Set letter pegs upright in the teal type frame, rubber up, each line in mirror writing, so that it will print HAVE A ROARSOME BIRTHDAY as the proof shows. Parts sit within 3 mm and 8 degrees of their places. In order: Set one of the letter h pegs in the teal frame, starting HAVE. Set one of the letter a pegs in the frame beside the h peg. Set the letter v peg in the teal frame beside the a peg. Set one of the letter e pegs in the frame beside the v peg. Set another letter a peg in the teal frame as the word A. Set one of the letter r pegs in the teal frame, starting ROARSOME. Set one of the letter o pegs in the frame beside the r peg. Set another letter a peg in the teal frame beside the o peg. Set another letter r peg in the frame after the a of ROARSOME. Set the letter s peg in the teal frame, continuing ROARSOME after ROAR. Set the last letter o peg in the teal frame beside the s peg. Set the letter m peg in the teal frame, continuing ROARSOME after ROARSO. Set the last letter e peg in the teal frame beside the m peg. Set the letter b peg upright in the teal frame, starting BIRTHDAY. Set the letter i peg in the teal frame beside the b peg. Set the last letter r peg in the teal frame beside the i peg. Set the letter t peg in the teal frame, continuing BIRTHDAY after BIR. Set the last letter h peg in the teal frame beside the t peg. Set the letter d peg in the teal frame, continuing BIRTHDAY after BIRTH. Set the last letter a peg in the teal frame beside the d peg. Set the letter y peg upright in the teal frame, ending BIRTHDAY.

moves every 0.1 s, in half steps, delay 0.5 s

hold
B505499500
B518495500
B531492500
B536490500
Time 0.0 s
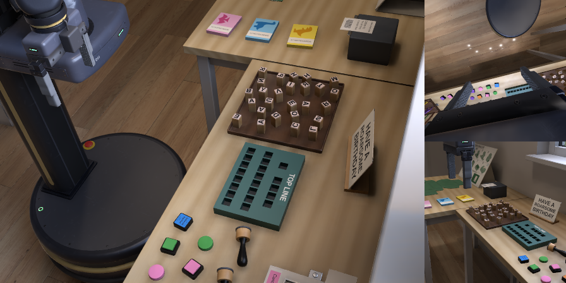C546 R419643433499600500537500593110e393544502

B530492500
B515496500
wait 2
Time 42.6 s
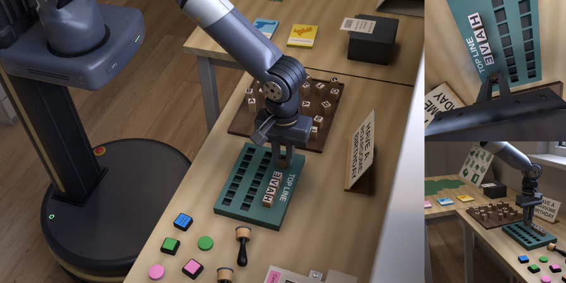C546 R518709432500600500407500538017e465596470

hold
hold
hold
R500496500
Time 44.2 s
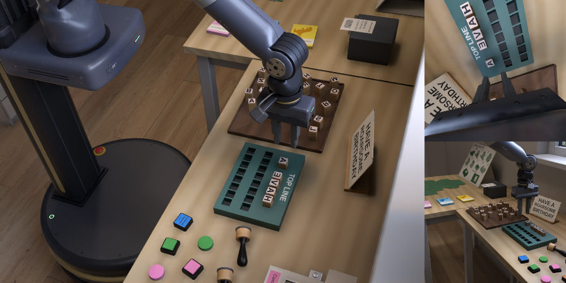C546 R521701441500600500412501547028e464589475

R533500613502536499500
R532502606502534499500
R527506586502528499500
R518514563502520499500
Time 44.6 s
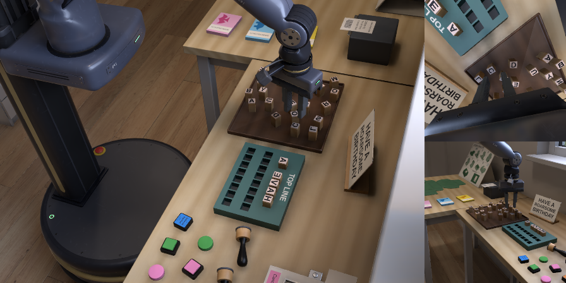C546 R528701466500600500427500569028e469586488

R509518536502512499500
R504518514
R499510503
R497502499500500500500
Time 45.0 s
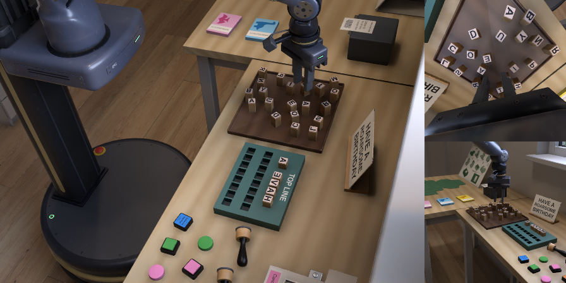C546 R536701489500600499447501585028e473586501

R497498499
hold
hold
R497506499
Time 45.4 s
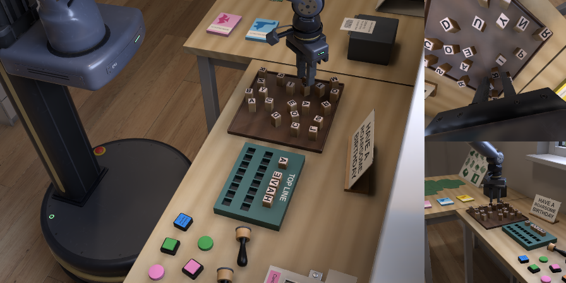C546 R538705496500600500454500589028e476589506

R497514499
R497520499
R497520499
R499516498
R499512498500500500472
R497506499
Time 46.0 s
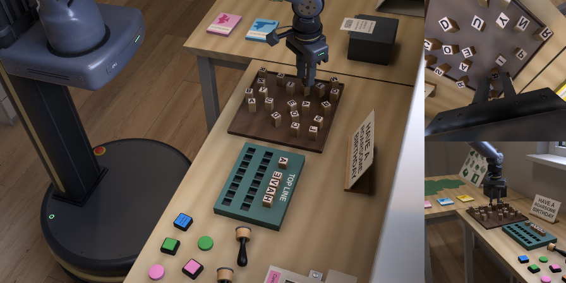C546 R538706496500600500454500589028e476590506

hold
hold
R500496500
R500488500
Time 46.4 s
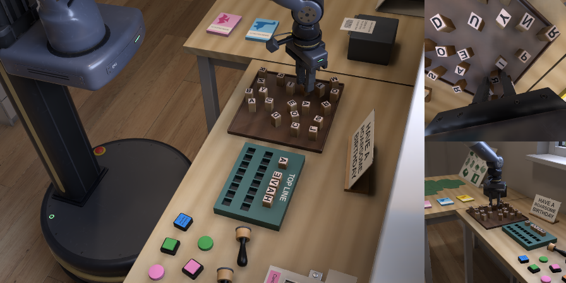C546 R538710496500600500454500589028e478593506

R497474499
R496450498500502500500
R494436490500506500500
R486444471500522500500
